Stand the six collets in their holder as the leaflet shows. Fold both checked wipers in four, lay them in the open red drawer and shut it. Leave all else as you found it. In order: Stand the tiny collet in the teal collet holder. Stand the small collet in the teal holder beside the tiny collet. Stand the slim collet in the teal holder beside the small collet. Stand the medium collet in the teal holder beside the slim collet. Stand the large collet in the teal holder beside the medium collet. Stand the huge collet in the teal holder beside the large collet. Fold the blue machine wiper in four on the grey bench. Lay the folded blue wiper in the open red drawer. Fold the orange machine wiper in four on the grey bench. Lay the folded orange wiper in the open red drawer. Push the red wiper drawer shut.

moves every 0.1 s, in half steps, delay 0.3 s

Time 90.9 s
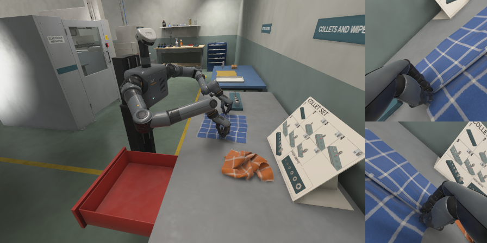C529 R554643458500600501597500475000t517536624i524549625m506547624r487542557e451597423 L575642532500600500406500534000t517464624i524451625m506454623r487458557e526589629

R500394500e516462498 L500394500e506452499
R500400500498500500500e517466502 L500400500e510454498
R500414500 L500414500
R500430500 L502430501
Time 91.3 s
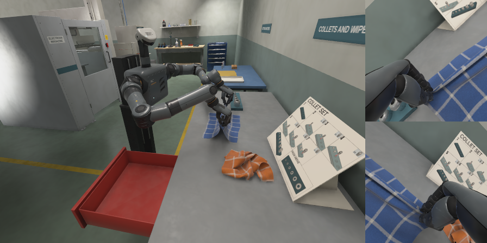C529 R554621458501600501597499475000t517536624i524549625m506547624r486543556e454587421 L576620532500600500406500534000t517464624i524451625m506454623r486457556e528579629

R500452500 L500450500
R501470498 L500468500
R500484498 L500484500
hold
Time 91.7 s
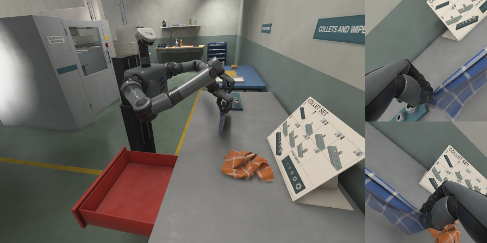C529 R554605459501600500597499476000t517536624i524549625m506547624r486543556e457582421 L575604532500600500406500534000t517464624i524451625m506454623r486457556e529574628

R500498500 L500498500
hold
hold
hold
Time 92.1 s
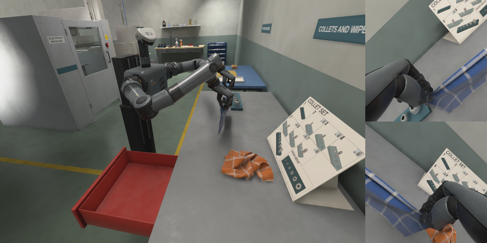C529 R554601458501600500597499475000t517536624i524549625m506547624r486543556e458580422 L575599532500600500406500534000t517464624i524451625m506454623r486457556e529572627

hold
hold
hold
hold
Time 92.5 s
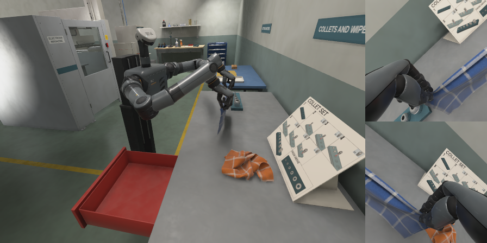C529 R554601458501600500597499475000t517536624i524549625m506547624r486543556e458580422 L575599532500600500406500534000t517464624i524451625m506454623r486457556e529572627

hold
hold
hold
hold
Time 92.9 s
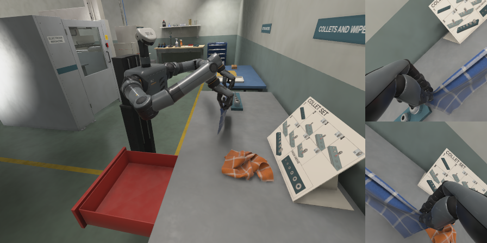C529 R555601458501600500597499475000t517536624i524549625m506547624r486543556e458580422 L575599532500600500406500534000t517464624i524451625m506454623r486457556e529572627

R503500495500502500500 L509500494
R506500492500504500500 L519500487500504500500
R513500484500506498500 L534502473498510499500
R519502479500510498500 L550504461497516497500
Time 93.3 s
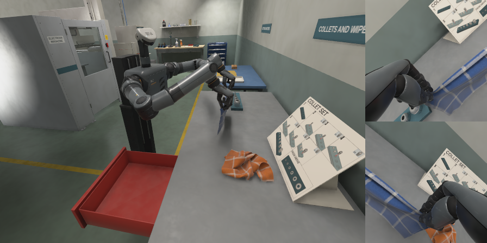C529 R555601458501600500597499475000t517536624i524549625m506547624r486543556e458579422 L576599532500600500406500534000t517464624i524451625m506454623r486457556e530573626

R528502470499514496500 L567504448497522497500
R533502467497518497500 L579504439497526497500
R532504465497518497500 L586504433497526495500
R532502465499518494500 L586504431497526495500e526504425
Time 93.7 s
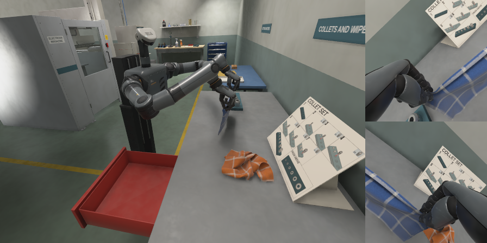C529 R558601455502600500595498470000t517536624i524549625m506547624r486543556e459579422 L584600526501600499409501542000t517464624i524451625m506454623r486457556e533575622

R532502463499520494500 L586502431497526495500
R532502463497520495500 L586502433496526493500
R534500464497518495500 L586502433496528493500
R531504467497518497500 L583504436496526493500
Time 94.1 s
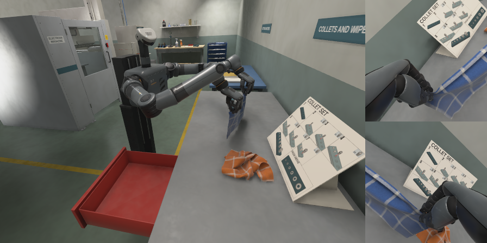C529 R566602446505600498589495455000t517536623i524549624m506547624r486543556e463578424 L605601510502600497420504561000t517464624i524451625m506454623r486457556e540577602

R511512485499516496500 L559512456497522495500
R487520507500514498500 L525520485499518496500
R461526533500508500500 L485524522500512498500
R445526551500502502500e476522487 L457528550500504500500
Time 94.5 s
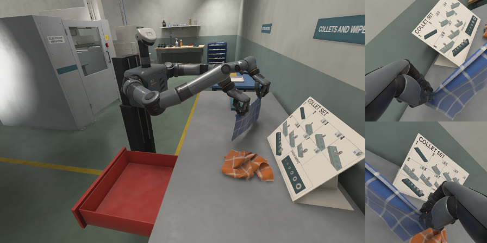C529 R572602440506600496583492445000t517536623i524549624m506547624r486543556e466577427 L620602498504600494432507573000t517464624i524451625m506454623r486457556e542576585

R438530557501500504500 L443532562500500502500
R441534552 L445534559502500501500
R445540545503500503500 L449538552e485514580
R450540539 L454540547503500503500
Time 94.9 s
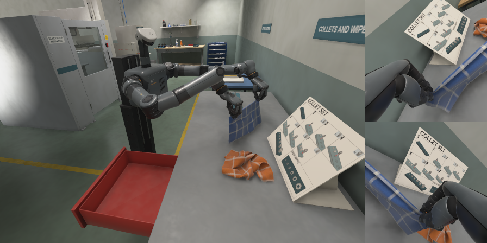C529 R563608447506600496581493441000t517536623i524549625m506547624r486543556e463580425 L616607503504600494437507578000t517464624i524451625m506454623r486457556e542579588

R454540538501500504500 L457540544
R455542540501500504500 L458542546
R455544540501500504500 L458544546502500501500
R456542538501500504500 L460544545503500503500
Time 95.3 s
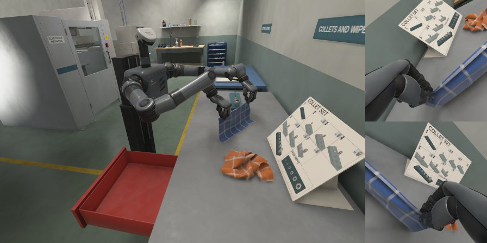C529 R552617458505600497581495441000t517536623i524549625m506547624r486543556e458584422 L604616514503600496437505578000t517464624i524451625m506454623r486457556e538584609

R455542536 L459542543
R455542536e493526504 L459542543502500501500
R456542538503500503500 L458542546502500501500
R455542540 L458542546
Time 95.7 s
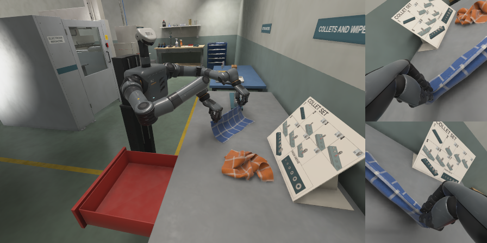C529 R542626467503600498581496441000t517536623i524549625m506547624r486543556e456588422 L595626522502600497437504578000t517464624i524451625m506454623r486457556e532586620

R454544538 L460542545502500501500
R454544538 L460544545
R458542537501500504500 L461542543502500501500
R461538535 L463538540503500503500
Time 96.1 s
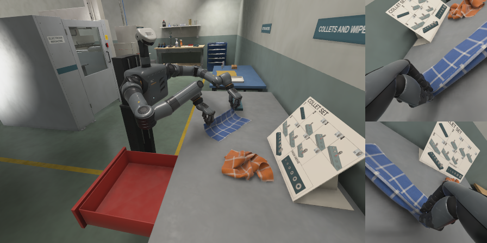C529 R533635476502600500581498441000t517536623i524549625m506547624r486543556e454593423 L586635531501600498437502578000t517464624i524451625m506454623r486457556e526586630

R469530524 L473528532e480484526
R479518516t505539480m500485490 L483518521t506459478m500515490
R487510507500500502500t503528487i499488494m500493494r500499502 L492508510t504470486i499512495m500506495r500501503
Rt501505497i501508501m500510499r500499505 L500504506t501494496i501494500m500489500r500501505
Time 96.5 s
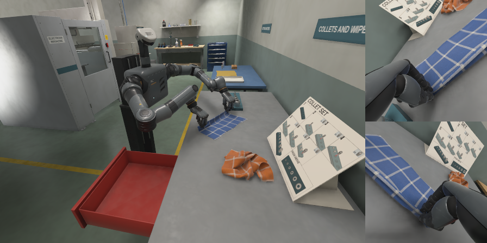C529 R526642483501600500581499441000t517536623i524549625m506547624r486543556e454597424 L578642538500600499437501578000t517464624i524451625m506454623r486457556e521585636

Rt500489500i502518500m500521501r500496507 Lt500511499i502482501m500482501r500502509
Rt499484501i502518500m500520501r500498507 L501502504t499515500i502481500m500477502r500502507
Rt499484501i501514499m500514501r500500506 Lt499516501i502484499r500501505
Rt500493501i501506500m500505501 Lt500507500i501494499m500493500
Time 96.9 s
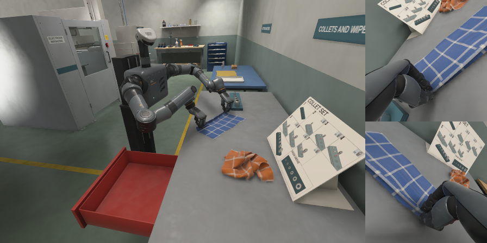C529 R524644484500600500581500441004t518537622i524558625m506558623r487540561e454598424 L577644540500600499437501578002t518463622i524443625m506444623r487459562e519584638

Rt500499500m500500501 Lt500502500m500499500
R500498500t500499500i500501500m500501500 L498498500t500501500i500499500m500499500
R499490502i500501500 L499490502t500501500
R497476503t500498500i500502500 L497476503t500503500i500497500m500497500
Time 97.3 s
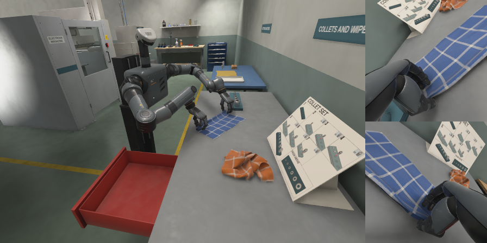C529 R524644484500600500581500441032t517522624i526571625m506571625r487540567e454598424 L577644540500600499437500578031t517477623i526429624m506429624r487460566e519584638

R498456509500496500500t500493500i501507500m500507500 L495454497500504500500t500508500i501492500m500492500
R502442514500490500500t500488500i501512500m500512500 L491440490500510500500t500512500i501488500m500488500
R512452522500480500500t500489500 L493450473500522500500
R523470527500472500500 L495470454500532500500
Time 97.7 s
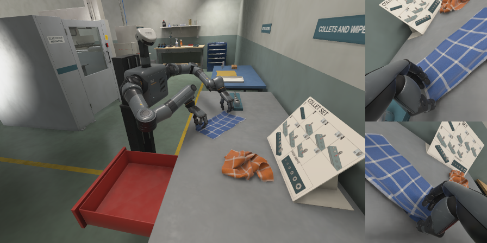C529 R524641485500600500581500441035t517521623i526573625m506572624r487540567e454597424 L576640540500600500438500578036t517479623i526427624m506427625r487460567e519582638

R530486529500466502500 L498484443500538500500
R534492529500464502500 L499490440500540500500
R532492529500466500500 L497492441500538500500
R531492531502466500500 L495492441500538500500
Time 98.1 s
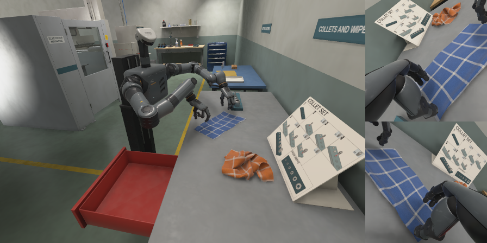C529 R528631491500600500591500458058t517510623i527584625m506584625r487540567e459592425 L575631532500600500456500590057t517490623i527416624m506416625r487460567e524581633

R531494531502466500500 L496492443500538500500
R532494529502466500500 L497492441500538500500
R532494529502466500500 L497494441500538500500
R530492529502464500500 L497494441500538500500
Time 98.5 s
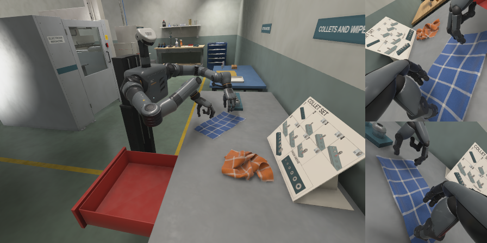C529 R534630496500600500598501480058t517509623i527584625m506584625r487540567e461591426 L575630521500600500480500598058t517490623i527416624m506416625r487460567e530584625

R530492529500464500500 L495492441500538500500
R533492531500466500500 L496492443500538500500
R533494531502466500500 L496492443500538500500
R530494529502466500500 L496492443500538500500
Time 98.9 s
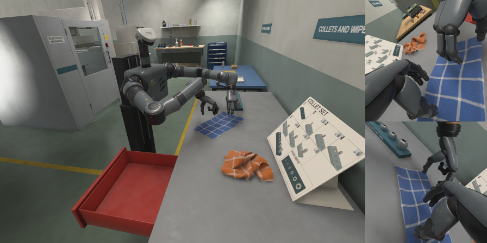C529 R541629503499600501600500506058t517509623i527584625m506584625r487540567e465590428 L574628508499600500509500600058t517490623i527416624m506416625r487460567e536587611

R525494525502470500500 L498494451500532500500
R520494522502476500500 L498494459500526500500
R514496515502484500500 L497494472500518498500
R509496510500490500500 L498496482500512498500
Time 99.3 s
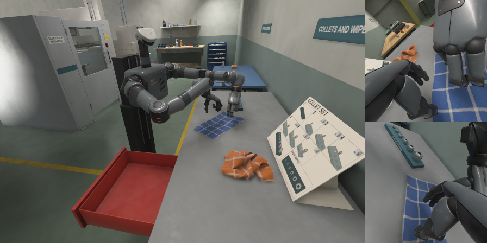C529 R548627509499600501595500530058t517509623i527584625m506584625r487540567e470590432 L573626496499600500537500593058t517490623i527416624m506416625r487460567e540588594

R505498503
hold
L500500500500500500500
hold
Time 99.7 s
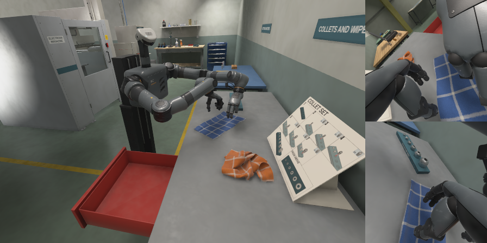C529 R551626512499600501591500541058t517509623i527584625m506584625r487540567e473590435 L573626490499600500548500588058t517490623i527416624m506416625r487460567e541587584

hold
R498502500
R498510500 L494510500
R498522499500502500500 L487522499500502500500
R498540499500504500500 L485542500500506500500
R498556499500508498500 L485556500500508500500
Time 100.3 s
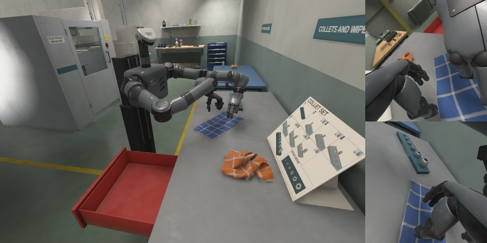C529 R551627512499600501591500540058t517509623i527584625m506584625r487540567e473590435 L573626490499600500548500588058t517490623i527416624m506416625r487460567e541587584

R498564499500508500500 L489562499500508500500
R498560500502508500500 L491560498500508500500
R498548500 L496548499500506500500
R498532500500504498500 L498534500500504500500
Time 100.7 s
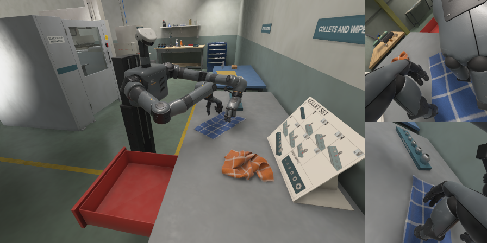C529 R550635511500600500593500537058t517509623i527584625m506584624r487540567e471593434 L571634490499600500551500586058t517490623i527416624m506416625r487460567e540591584

R500520500 L500518502
R500512500 L498510500
R500508500 L498508500
R500508498 L500508500
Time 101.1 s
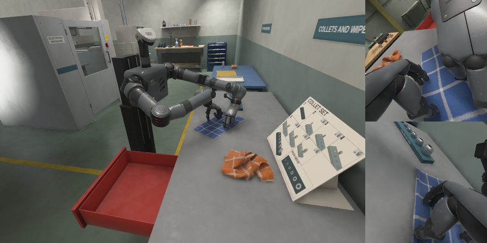C529 R550646511500600501594500533058t517509623i527584625m506584625r487540567e470598435 L570645490499600500555500583058t517490623i527416624m506416625r487460567e539596582

R500508498 L500510500
hold
hold
hold
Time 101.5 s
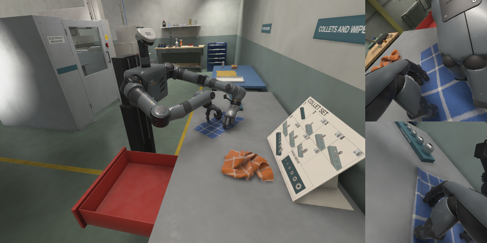C529 R550647511501600501594499533058t517509623i527584625m506584624r487540567e470598435 L569646490500600500555501584057t517490623i527416624m506417624r487460567e539596582

R500510498m500501501 Lm500498501
R500510498500500502500t500503500m500500501 L500512502t500497500i500501500m500499501
Rt500507500i500495500m500495500 Lt500493501i499506501m500504501
Rt500506500 Lt500494500i499506500
Rt500505500m500495500 L502510501t500495500m500504500
Rt500505500i500495500m500495500 Lt500496500i500505500m500505500
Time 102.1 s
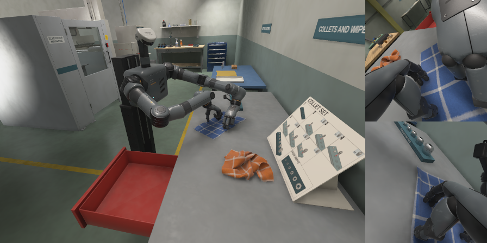C529 R550647511501600501594498533056t517511623i527583625m506583624r487540567e469598435 L569646490500600499555501584055t517489623i527418625m506417624r487460567e538596582

Lt500496500i500505500
R500508500t500504500i500495500m500495500 Lm500504501
Rt500504500i500495500m500496500 Lt500496500i500505500m500504501
Rt501504500i500495500m500496500 Lt499496500i500505500m500504500
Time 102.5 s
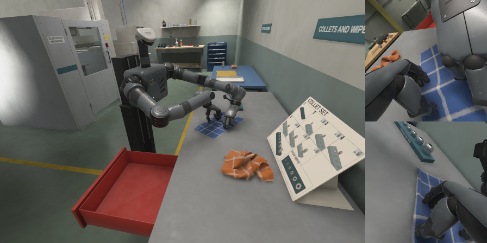C529 R550647511501600501594498533048t516514623i526579625m506578624r487540567e469598435 L569646490500600500555501584047t517486624i526423625m506423624r487460567e538596582

R500510500t501504500i499495500m500496500 L502510501t499495500i500505500m500505500
Rt500504500i499495500m500496500 Lt499495500i500505500m500505500
R500510498t500504500i499494500m500496500 Lt499495500i500505500
Rt500504500i499494499m500496500 Lt499495500i500505500m500504501
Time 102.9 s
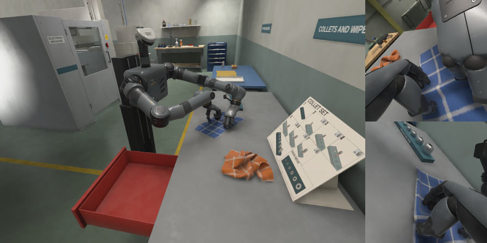C529 R550647512501600501594498533040t517518623i526575625m506573624r487540567e470598435 L569646490499600500555501584038t518482624i526428625m506428624r487460567e538596582

Rt500504500i499494499m500496500 Lt499494500i500505500m500504501
Rt500505500i499494500m500496500 Lt499494499i499505500m500505500
Rm500496500 Lt499493499i499505500m500505500
R502508500t501505500i500495500m500496500 Lt499494500i499506500m500505500
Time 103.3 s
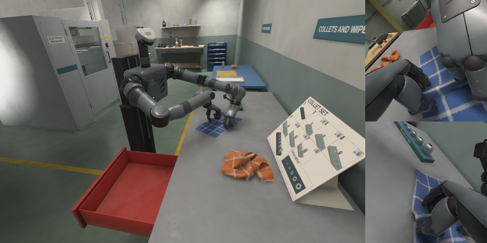C529 R550647511501600501594499533032t516521624i526570624m506568624r487540567e470598435 L569646490500600500555500584028t518478624i525434625m506434625r487460567e539596582

Rt501505500i499494500m500496500 Li499506500m500504500
Rt500505500i499494500m500496500 Lt499496500i499506500m500504500
R500510498t500505500i499494500m500496500 Lt499494500i499506500m500504501
Rt500505500i499493499m500495500 Lt499493500i499506500m500504501
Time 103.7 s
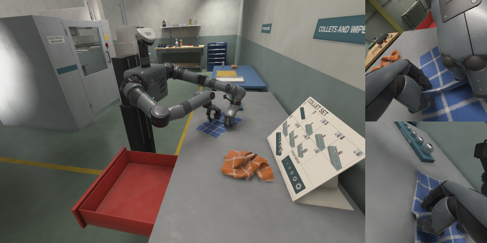C529 R550646512501600501594499533024t517524624i525565625m506564624r487540567e470598435 L569646490499600500555501583016t518473624i525440625m506440624r487460567e538596582

Rt500505500i499493499m500495500 Lt499493499i499506499m500505500
Rt500505500i499493499m500495500 L504510499t499492499i499507499m500505500
Rt500506500i499494500m500495500 Lt499497499m500505500
Rt500506500i499495500m500495500 Lm500505500
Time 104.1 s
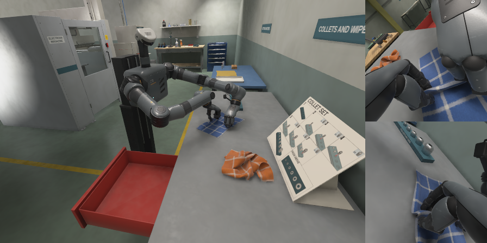C529 R550646511501600501594498533011t517530624i524558625m506558624r487540567e470598435 L569645490500600500555500584005t518468624i524447625m506446625r487460567e539596582

Rt500507500i499493499m500495500 Lt500488496i500505498m500504497
R500510500t501507500m500494500 Lt502472490i499512495m500510494r500500498
Rt501503499m500494499 Lt504460481i498519491m500515490r500500497
R500510498t503521493i499489496m500491495r500500498 Lt505458479i498521490m500517490r500500497
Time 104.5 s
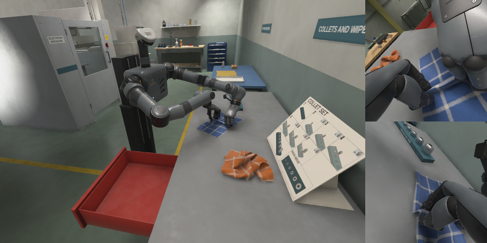C529 R550646511501600501594499533003t516534625i524553626m506553625r487540567e470598435 L569646490500600500555500583002t518468624i524450625m506450625r487460567e539596582

Rt505536484i498481491m500484490r500500497 L502508500m500516490r500500497
Rt507544476i498477488m500480487r500500497 Lm500516490r500500497
Rr500500497 Lt505458478i498522489r500500497
Rt507543477r500500497 Lm500517490r500500497
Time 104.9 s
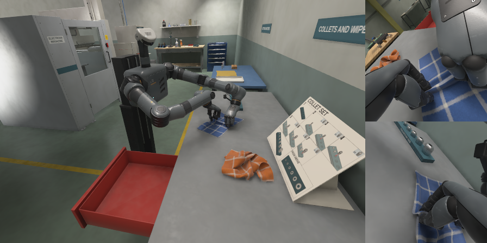C529 R550646511501600501594499533000t516535625i524551625m506551625r487540566e470598435 L569646490500600500555500583000t518466624i524449625m506451623r487460563e539596582

Rr500500497
Rr500500497 Li498523489r500499498
Rr500500497 Lm500517489r500499498
R500504500 L502504500
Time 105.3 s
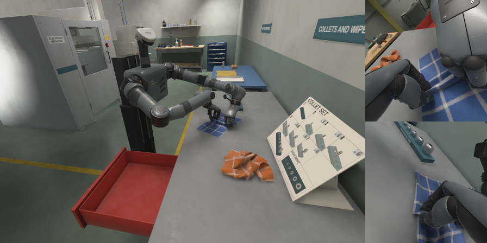C529 R550646511501600501594499533000t516536624i524551625m506551625r487540561e470598435 L569646490500600500555500583000t518466624i524449625m506451624r487460559e539596582

R500496500r500501498 L504498499t505457478m500517489r500499499
R500482500 L504482499
R498464500r500501499 L502462500r500499499
R496444501r500501499 L500440500r500499499
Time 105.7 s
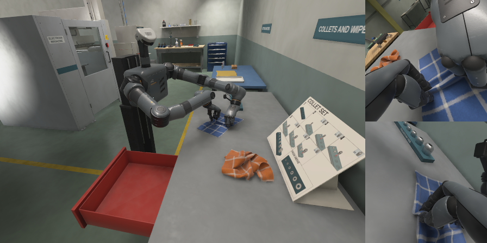C529 R550646511501600501594499533000t516536624i524551625m506551625r487541558e470598435 L569645490499600500555500583000t518466624i524450625m506451624r487459557e539596582

R497426503r500501499 L500426500
R500412502r500501499 L502412500
R500402500 L501400498
R500396500e515458502 L501392498e511448493
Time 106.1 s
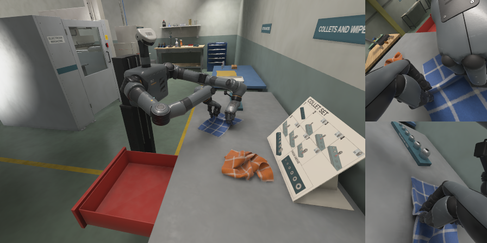C529 R550637511501600501594499533000t516536624i524551625m506551625r487542557e470595434 L569636490499600500555500583000t518466624i524449625m506451624r486457556e539594583

R498394500e516458506 L502390500e510446489
R499400502e516456506 L502396500500500502500e505450486
R499410502498500500500e515456509 L502406500e506454482
R500426500 L502422500e501464487
